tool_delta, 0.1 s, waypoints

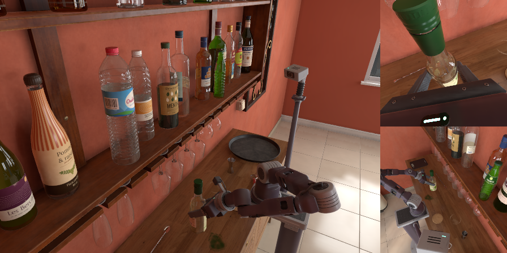R 31 779 788, -56 68 48, 65 0 76, 69. Camera 964, 0 45 89, 100 0 0

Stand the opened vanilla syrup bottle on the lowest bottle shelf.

R574554449501502500490
